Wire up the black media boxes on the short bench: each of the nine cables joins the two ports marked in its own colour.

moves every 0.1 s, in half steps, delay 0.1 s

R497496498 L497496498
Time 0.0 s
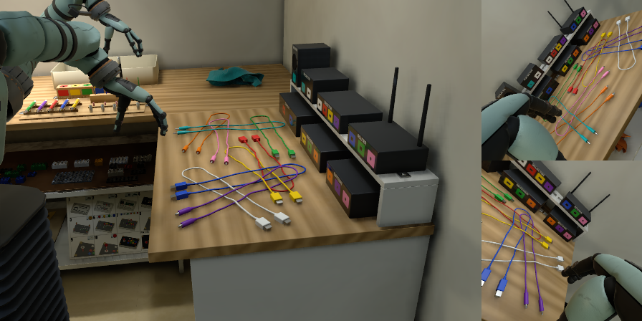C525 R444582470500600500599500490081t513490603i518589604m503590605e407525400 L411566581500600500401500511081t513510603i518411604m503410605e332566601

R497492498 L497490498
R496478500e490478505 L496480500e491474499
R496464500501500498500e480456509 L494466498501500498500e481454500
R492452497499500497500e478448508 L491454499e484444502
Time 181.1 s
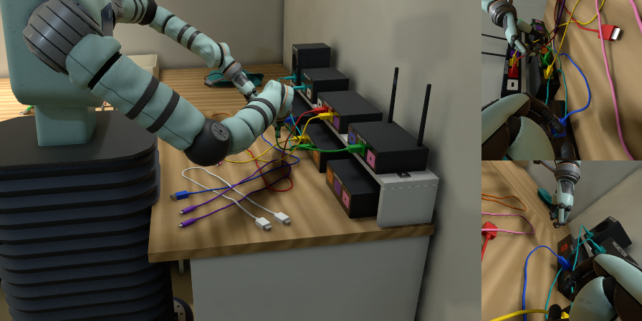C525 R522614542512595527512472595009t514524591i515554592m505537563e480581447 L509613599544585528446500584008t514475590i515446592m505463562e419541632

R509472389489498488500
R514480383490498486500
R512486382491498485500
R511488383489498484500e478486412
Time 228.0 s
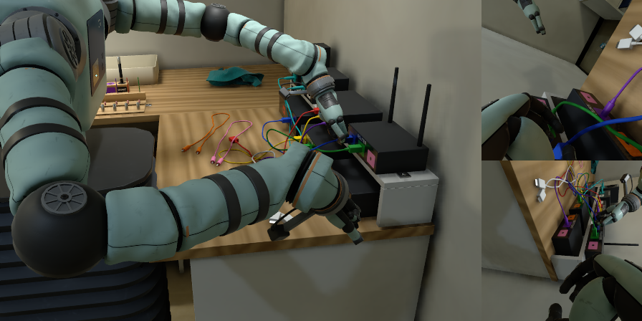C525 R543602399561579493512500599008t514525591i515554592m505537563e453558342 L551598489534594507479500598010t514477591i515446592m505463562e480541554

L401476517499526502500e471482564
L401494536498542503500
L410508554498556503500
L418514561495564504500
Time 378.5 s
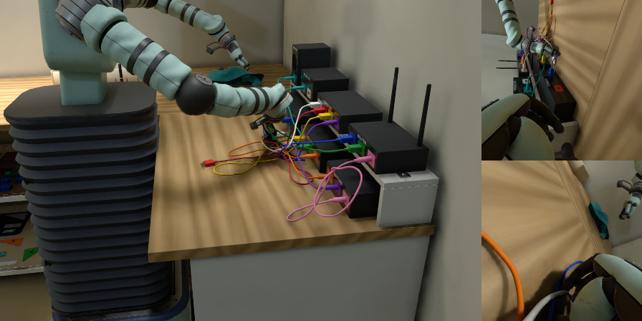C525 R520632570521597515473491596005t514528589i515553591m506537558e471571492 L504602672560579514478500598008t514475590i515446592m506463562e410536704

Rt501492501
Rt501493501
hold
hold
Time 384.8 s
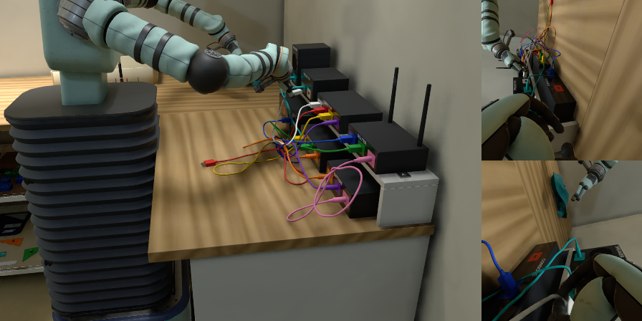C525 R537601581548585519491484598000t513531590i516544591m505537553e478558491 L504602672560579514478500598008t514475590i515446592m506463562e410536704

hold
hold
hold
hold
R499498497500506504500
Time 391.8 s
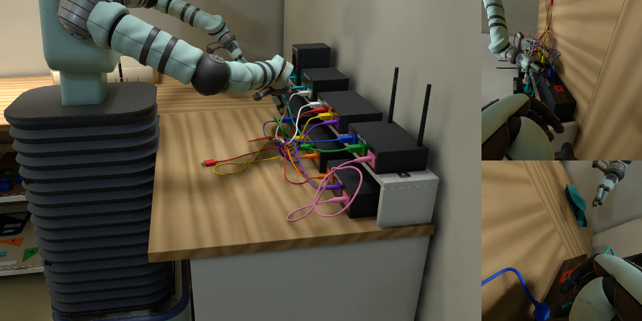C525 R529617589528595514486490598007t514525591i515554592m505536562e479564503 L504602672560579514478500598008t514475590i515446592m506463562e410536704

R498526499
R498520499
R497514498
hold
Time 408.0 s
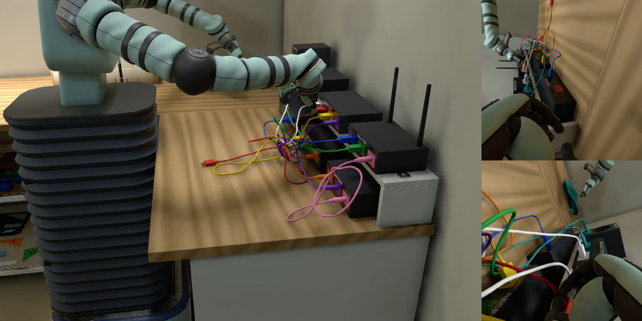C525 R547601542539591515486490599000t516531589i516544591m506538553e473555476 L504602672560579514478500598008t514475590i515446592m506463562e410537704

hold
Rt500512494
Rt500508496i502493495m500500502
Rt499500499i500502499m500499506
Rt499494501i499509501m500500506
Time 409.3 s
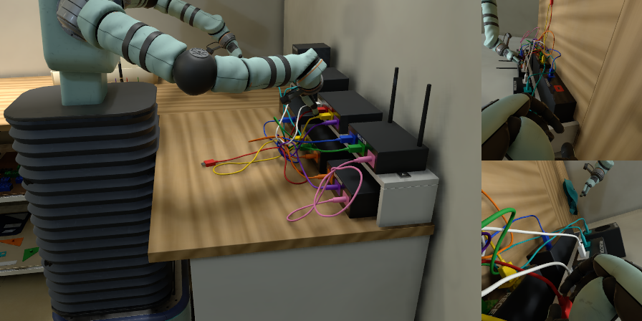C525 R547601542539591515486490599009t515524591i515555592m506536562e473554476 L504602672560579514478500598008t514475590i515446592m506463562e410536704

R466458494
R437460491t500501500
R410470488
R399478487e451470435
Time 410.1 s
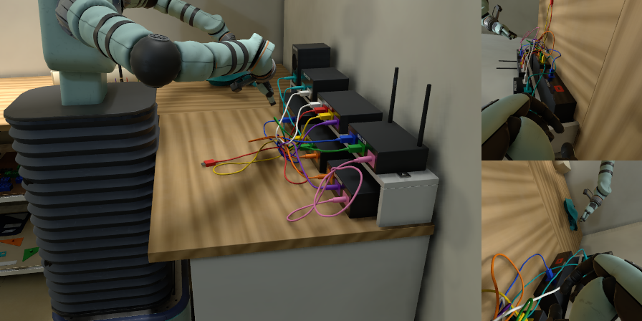C525 R515591537540591515487490599008t514524591i515554592m506536562e458544454 L504602672560579514478500598008t514475590i515446592m506463562e410536704

R427492491
R457494496
R484498499
hold
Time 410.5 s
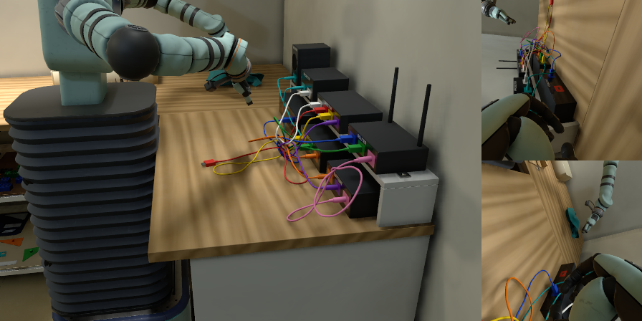C525 R502590536539591515487489599008t514524591i515554592m506536562e450538448 L504602672560579514478500598008t514475590i515446592m506463562e410536704

hold
hold
hold
R498496499
R504496500500500496500
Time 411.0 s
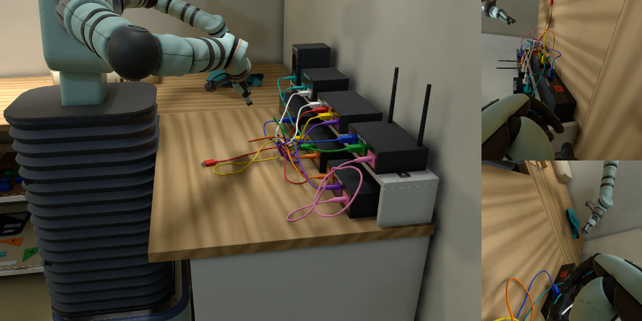C525 R502590536539591515486489599008t514524591i515554592m506536562e450538448 L504602672560579514478500598008t514475590i515446592m506463562e410536704

R513496506501500491500e508500505
R522496510501502487500e513500509
R529492514503502481500e513504509
R536488518505500474500e515506510
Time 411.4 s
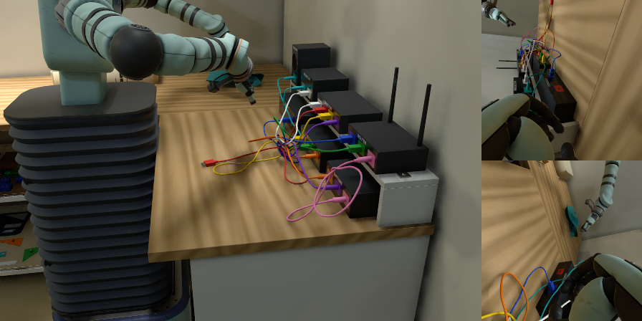C525 R506590537544588515486490599008t514524591i515554592m506536562e452538449 L504602672560579514478500598008t514475590i515446592m506463562e410536704

R541482524507500467500e521506516
R543476533509496463500e524506518
R540470542512492460500e526506519
R536464552513486454500e530508524
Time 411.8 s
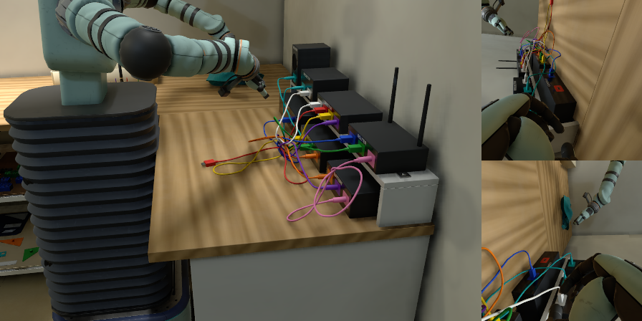C525 R515586543563575521483488598008t514524591i515554592m506536562e456539451 L504602672560579514478500598008t514475590i515446592m506463562e410536704

R526458559512478451500e531504525
R509456568514472449500e534502529
R490458575514462449500
R468462579511452450500
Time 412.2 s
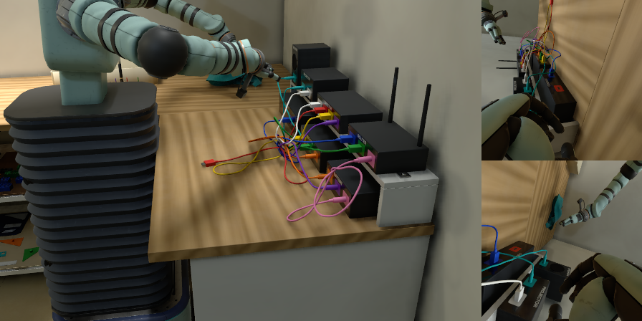C525 R522577557580546538463487592008t514524591i515554592m506536562e462540457 L504602672560579514478500598008t514475590i515446592m506463562e410536704

R448472578507444452500e537498538
R427488572502434456500e538494541
R411510561494426461500e540486545
R400532545486422463500e539482546
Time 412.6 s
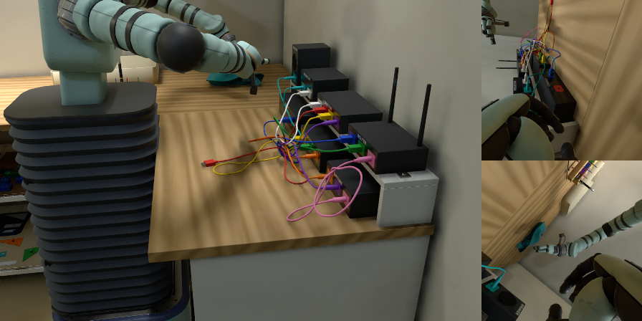C525 R510571575567515573426502567008t514524591i515554592m506536562e470539465 L504602672560579514478500598008t514475590i515446592m506463562e410536704

R398552522475420465500e536482547
R398570499465418466500e534480548
R391586477460410462500e535478556
R385592457459400460500e537476564
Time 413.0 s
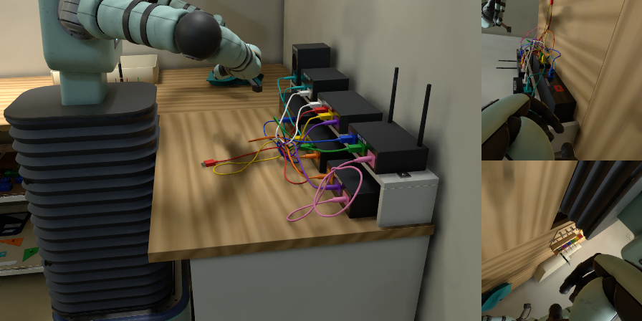C525 R487583582518517597406532512008t514525591i515554592m506536562e477536474 L504602672560579514478500598008t514475590i515446592m506463562e410536704

R392592435457394460500e538472574
R418584414453394463500e535466582
R452570400451402466500e529466581
R485554393450410468500e522468576
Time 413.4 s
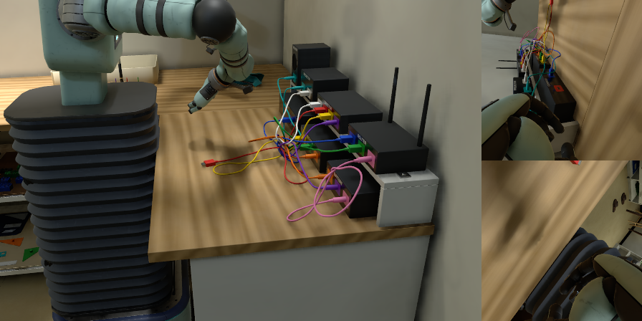C525 R463604567457550576441548435008t514525591i515554592m506536562e484530489 L504602672560579514478500598008t514475590i515446592m506463562e410536704

R512536396450420468500e516468575
R534518406451430469500e511468571
R545506419456440472500e508472562
R548496433462450473500e504478553
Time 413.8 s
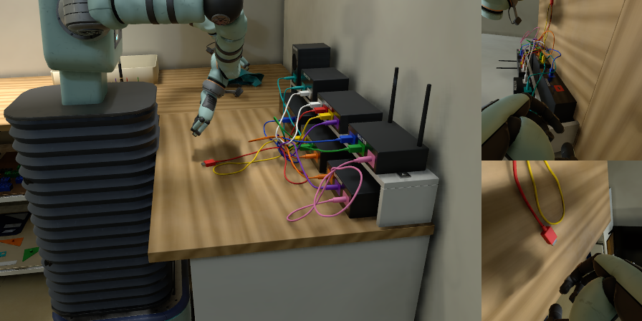C525 R465614543444580519502524403008t514525591i515554592m506536562e487523503 L504602672560579514478500598008t514475590i515446592m506463562e410536704

R545488445467458477500e501480546
R538484460472468480500e500484540
R529486473479476484500e500490526
R518490483488484490500
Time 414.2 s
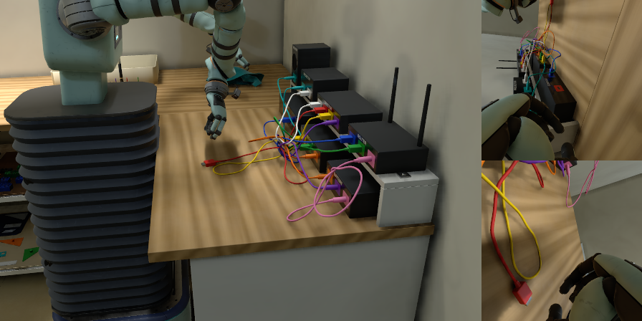C525 R476613530459589482534497406008t514525591i515554592m506536562e488518513 L504602672560579514478500598008t514475590i515446592m506463562e410536704

R508494491
R500498496498498499500
hold
R498498499
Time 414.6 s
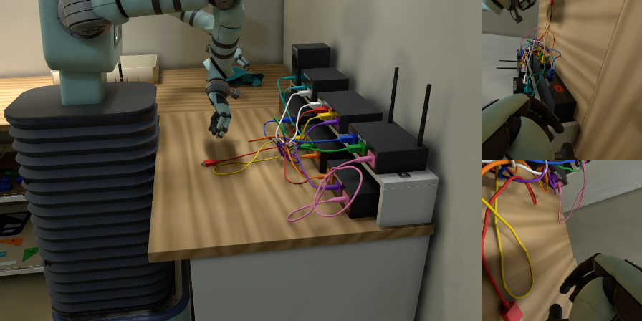C525 R479611528465590474540490409008t514525591i515554592m506536562e488517515 L504602672560579514478500598008t514475590i515446592m506463562e410536704

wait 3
R497498498
hold
hold
R498524499
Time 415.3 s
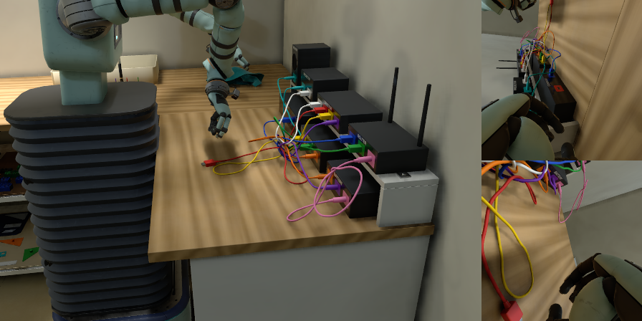C525 R479611528465590474541490409008t514525591i515554592m506536562e488517515 L504602672560579514478500598008t514475590i515446592m506463562e410536704

R498550499
R499552497
R499538497
R497520498
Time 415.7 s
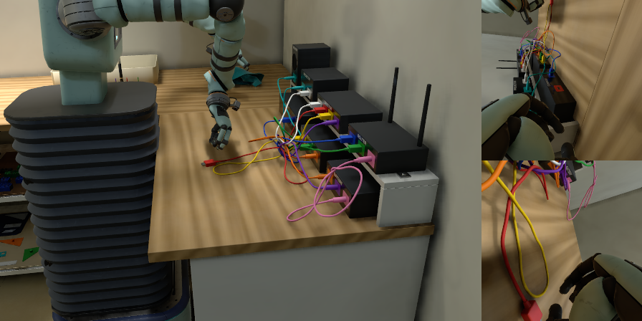C525 R479621528464590474540489409008t514525591i515554592m506536562e488524517 L504602672560579514478500598008t514475590i515446592m506463562e410536704

hold
hold
hold
R501516498t500497500i500503500
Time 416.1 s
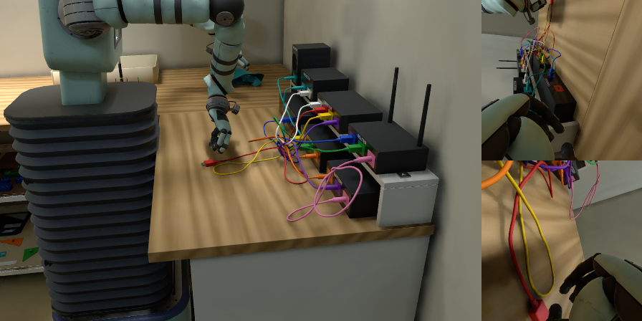C525 R479623528465590474540490409008t514525591i515554592m506536562e488527517 L504602672560579514478500598008t514475590i515446592m506463562e410536704

R501532498500498500500t499494500i499506500
R501534498
R498528499t500496500
R498520499
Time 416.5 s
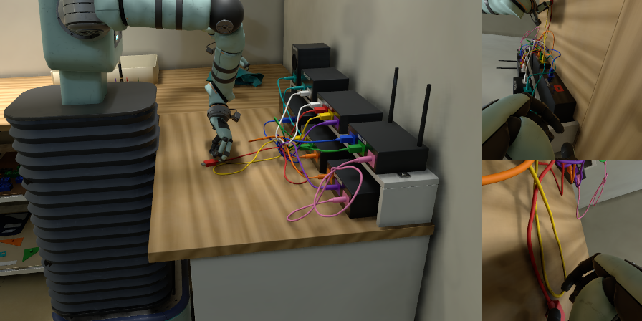C525 R479629528464590473541489409016t514519591i514559592m506536563e488531519 L504602672560579514478500598008t514475590i515446592m506463562e410536704

R498514499
R499508497
R498506496
hold
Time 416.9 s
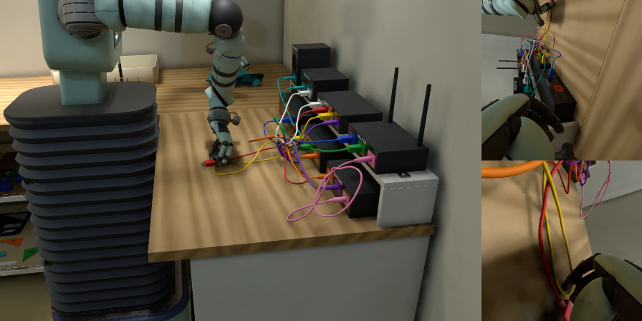C525 R479632528465590474541490409016t512519589i514560592m506536563e488534519 L504602672560579514478500598008t514475590i515446592m506463562e410536704

hold
Rt503503502i501495500
Rt502503502
Ri500495500
Rt502503501i500495500
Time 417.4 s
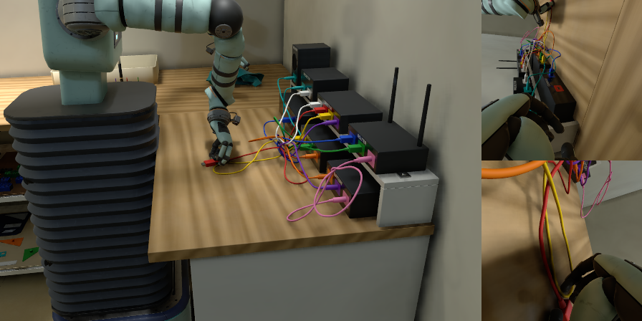C525 R479632528465590474541490409013t512521589i515556592m506536563e488534519 L504602672560579514478500598008t514475590i515446592m506463562e410536704

Ri500495500
Rt503503501i501495500
Rt503504501i501495500
Ri501495500
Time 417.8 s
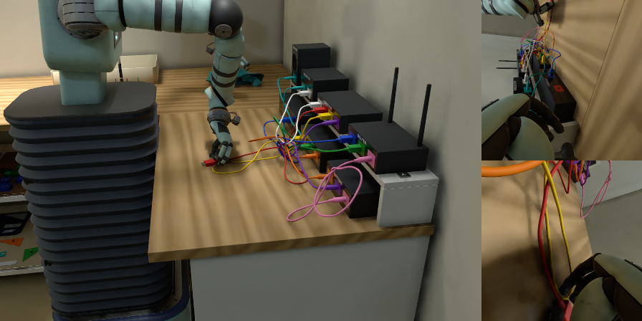C525 R479632528465590474541490409008t512523589i515551592m506536563e488534519 L504602672560579514478500598008t514475590i515446592m506463562e410536704

R498504496t502504501i500495500
Rt502504501i500495500
Rt502504501i501495500
hold
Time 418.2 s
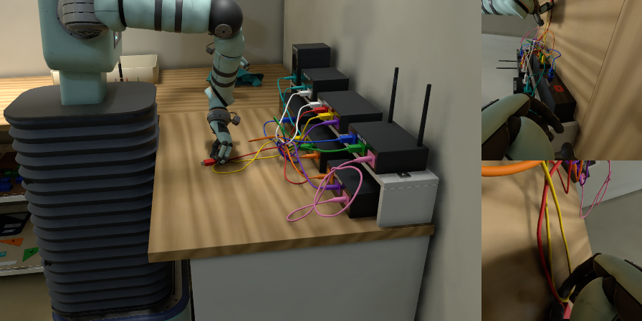C525 R479632528465590474541490409003t513526590i515548592m506536563e488534519 L504602672560579514478500598008t514475590i515446592m506463562e410536704

Rt502498501i501495500
hold
Rt501498500
Ri500495499
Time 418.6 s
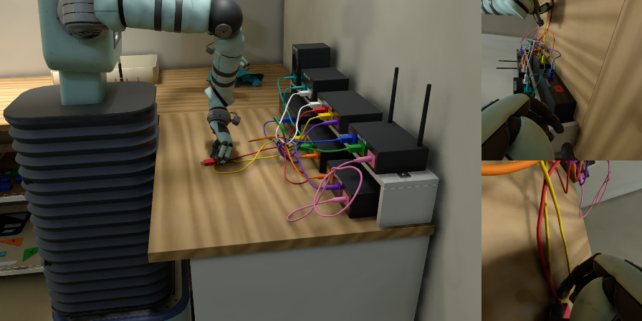C525 R479631527465590474541489409002t513526590i516546592m506536563e488534519 L504602672560579514478500598008t514475590i515446592m506463562e410536704

hold
hold
hold
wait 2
Rt501502500i500498499
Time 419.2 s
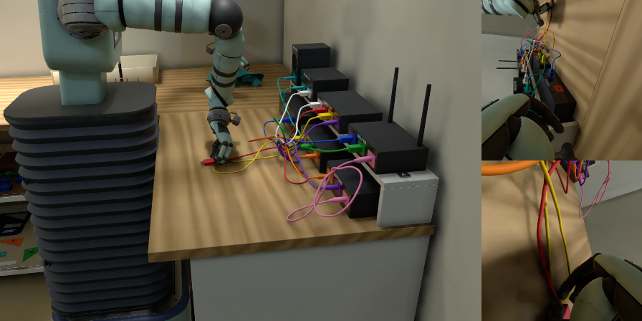C525 R479632527465590474541489409003t513525590i516545591m506536563e488534519 L504602672560579514478500598008t514475590i515446592m506463562e410536704

Rt502508497i501493496m500500498
Rt503512495i503489493m500500497
R498502499t503513495i503488493
R499496497m500500497
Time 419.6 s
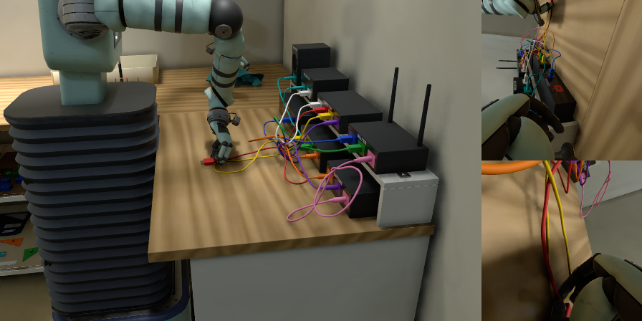C525 R479632528465590474541490409000t514529588i516542589m506536561e488534519 L504602672560579514478500598008t514475590i515446592m506463562e410536704

R499488497m500500497
R497480498i502490495
R497472498t502507498i501493497m500500497
R498466499t502506498i501494497
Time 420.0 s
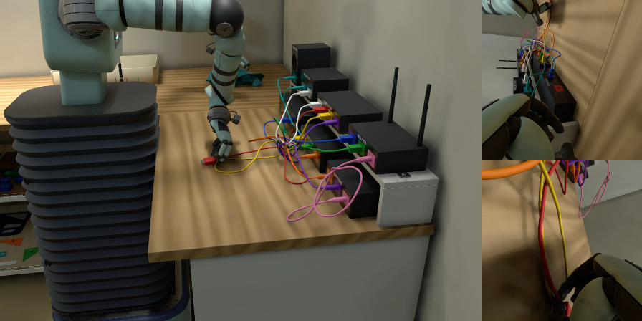C525 R479630528465590474541490410000t514529589i516542590m506536557e488532519 L504602672560579514478500598008t514475590i515446592m506463562e410536704

R498472499m500500497
R498486499t502507497
Rm500501498
R499498497
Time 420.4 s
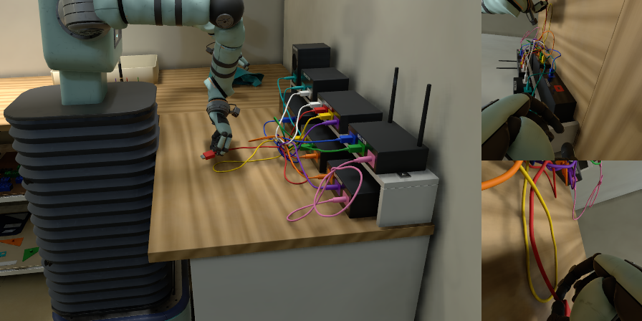C525 R479625528465590474541490410000t514529590i517541591m506536554e488528518 L504602672560579514478500598008t514475590i515446592m506463562e410536704

hold
Rm500501499
R497494501 L497500498500498500500
R501476513500512500500 L491514496500486504500
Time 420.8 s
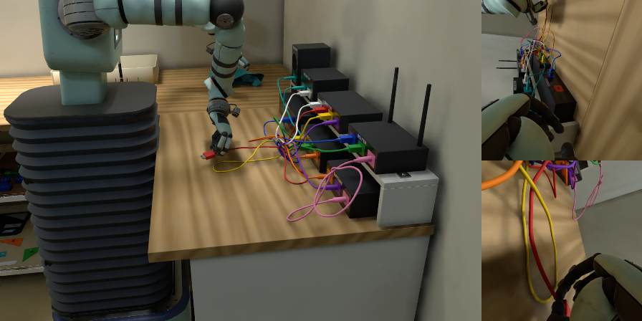C525 R479625528465590473541489410000t514529590i517541591m506538553e488528518 L504602672560579514478500597008t514475590i515446592m506463562e410536704

R505460525502526501500 L484528492499472509500
R507468533502536501500i500494496 L482528491497470508500
R508486539502542501500e500518500 L484524492498476506500
R508494543501544503500t502508497i501493496e500526500 L485522490498478506500
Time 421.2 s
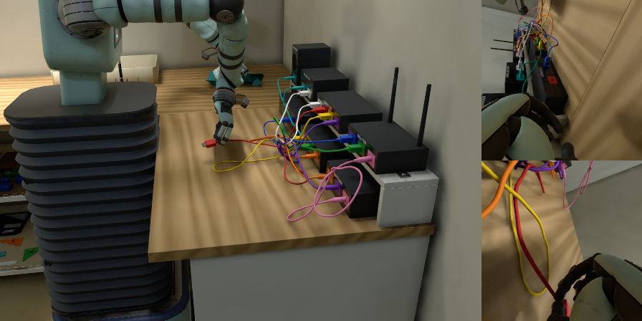C525 R480619534460590482521490403000t514529590i517541591m506538552e488525518 L501608672552582523460500592008t514475590i515446592m506463562e412532704

R513496551502552501500t502510496i501491495 L486520489496478507500e489534502
R513498561503562499500t503511495i502490493 L485520493497478505500e482544503
R514498566503566499500t503513494i503489492 L491510499499486502500
R513498568504568500500t503515493i503488491
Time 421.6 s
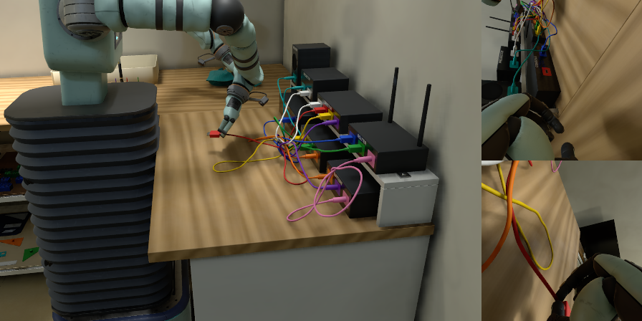C525 R483619548455589501479491403000t513529590i516541591m506538552e488532518 L498613670545585528447500585008t514475590i515446592m506463562e411536704

R514498566504568500500t503515492i503487490
R514498566503570499500
R516500567503570499500 L498498496
R515498569504568498500
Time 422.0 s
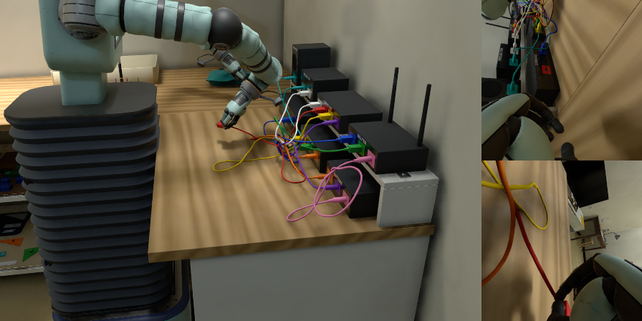C525 R487619564462589525433492426000t513530590i516541591m506538552e487540519 L498613670545585529446500584008t514475590i515446592m506463562e410537704

R513498568504568498500
R513498568504570498500
R515498569505570496500
R515498569503570495500
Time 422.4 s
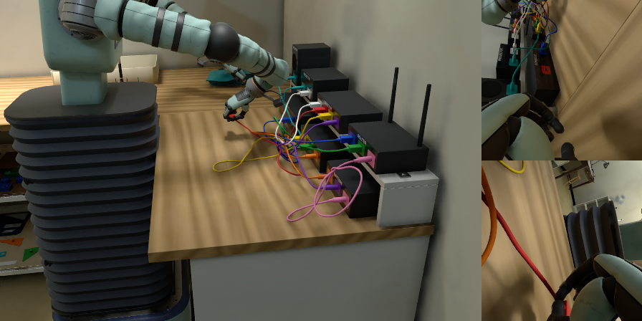C525 R491619580481589542405494469000t513530590i516541591m506538552e485548518 L498614670545585529446500584008t514475590i515446592m506463562e410537704

R515498569502568497500
R515498569502568497500
R515498569503570495500
R515498569503570495500
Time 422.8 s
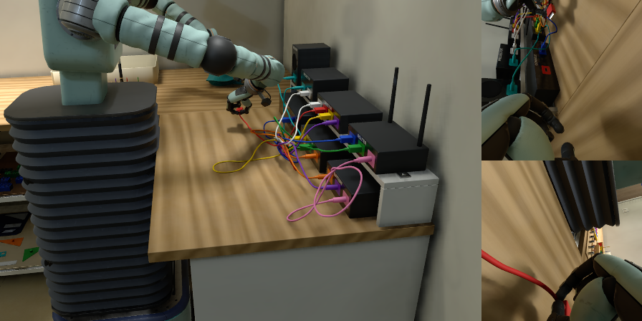C525 R495619596506589545402496520000t513530590i516541591m506538552e483555515 L498614670545585529446500584008t514475590i515446592m506463562e410537704

R515496569500570496500
R517496570500570496500
R517496566502570494500
R519498560502570494500e503488535
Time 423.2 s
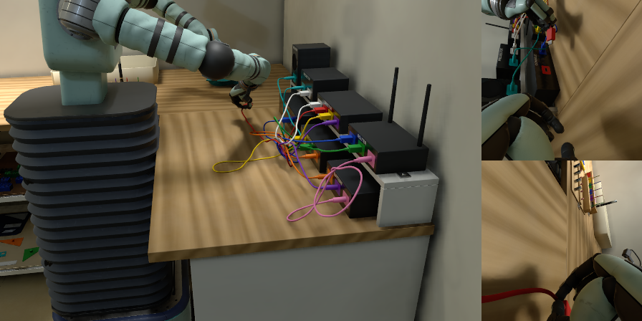C525 R500619611530589534426499567000t513529590i516541591m506538552e482558516 L498613670545585529446500584008t514475590i515446592m506463562e410537704

R527502543500568496500e501488536
R535506523502568497500
R549510494503564495500
R562516471502558497500e479548491
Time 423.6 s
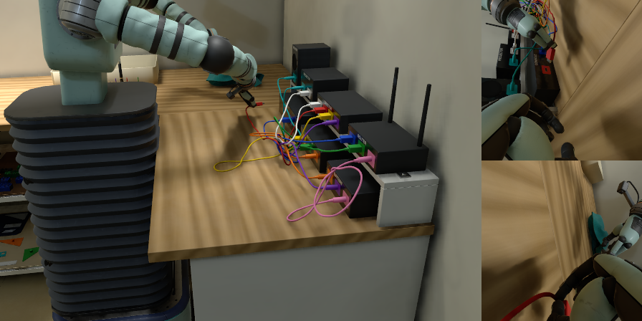C525 R508621618545588514469501595000t513529590i516541591m506538552e482556523 L498614670545585529446500584008t514475590i515446592m506463562e410537704

R562514471502542497500e481540500
R551508483502520497500e490516512
R529500495499506497500
hold
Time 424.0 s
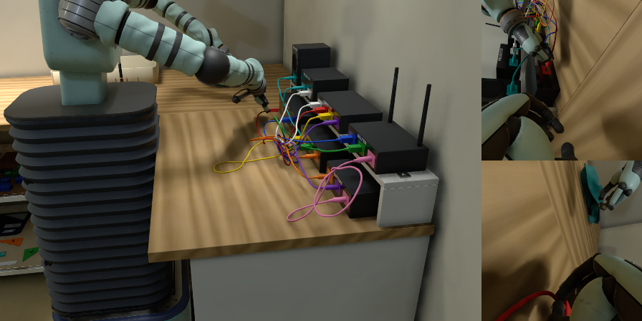C525 R521625613547588503494500600000t513529590i516541591m506538552e479563523 L498613670545585529446500584008t514475590i515446592m506463562e410537704

Rt502512494i502489492
R498496499501500498500t502508497i501493496
Rt502507497
R497496498
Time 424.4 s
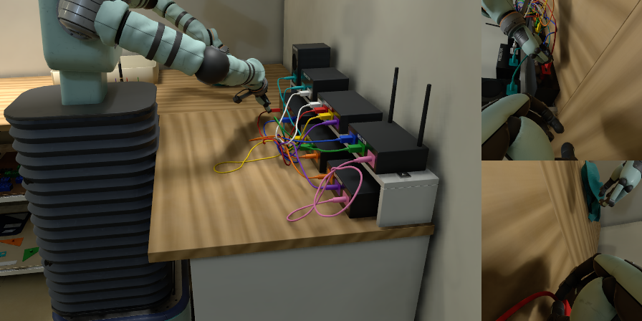C525 R521625613548588503494500600000t513529591i517541592m506538552e479562524 L498614670545585529446500584008t514475590i515446592m506463562e410537704

Rt502508496
hold
L497496498
hold
L498496496
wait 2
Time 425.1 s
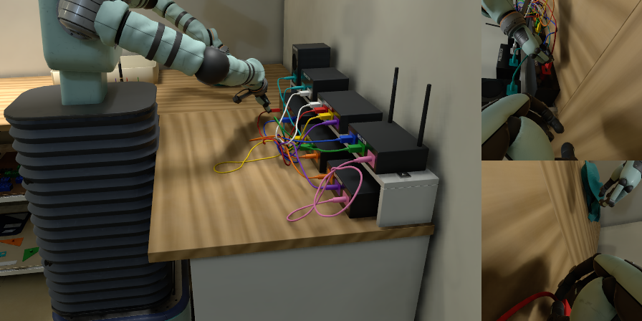C525 R521624613548588503494500600000t513529591i517541592m506538552e479563524 L498613670545585529446500584008t514475590i515446592m506463562e410537704

R499496497512504500500
R502496497523506501500
R502496497528508501500e475550477
R500496496526508500500t502509496i501492495e469554482
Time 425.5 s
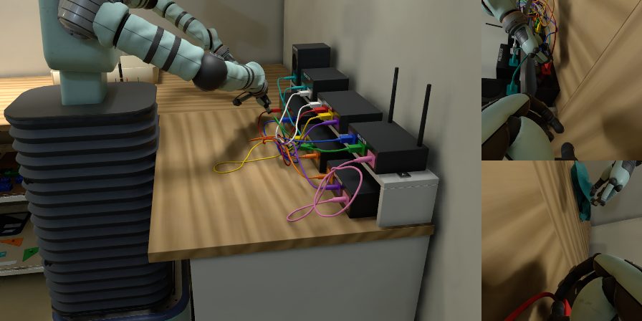C525 R522624614548587511497489599000t513529591i517541592m506538552e477566521 L498613670545585529446500584008t514475590i515446592m506463562e410537704

R500498496516504501500
Rt502508496i501493495
hold
hold
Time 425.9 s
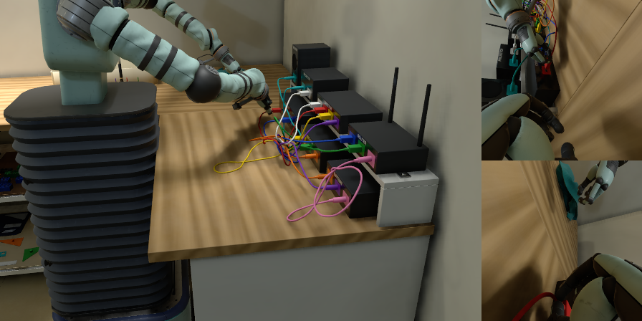C525 R522624613547586518500479598000t513529591i516541592m506538552e473573518 L498613670545585529446500584008t514475590i515446592m506463562e410537704

R497498501e494508506
R499500502e492510509
R499500502
hold
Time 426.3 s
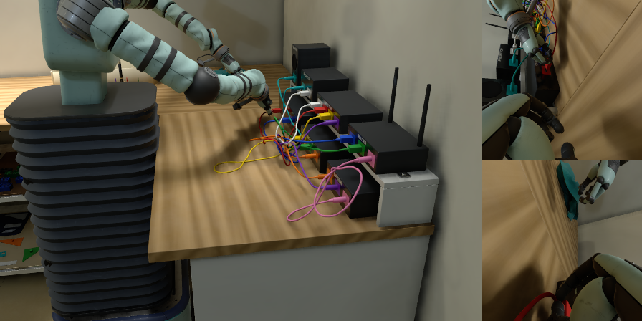C525 R522625614547586518500480598000t513529591i516541592m506538552e472574519 L498613670545585529446500584008t514475590i515446592m506463562e410537704

hold
R497496498
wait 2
R501494498
R503494499
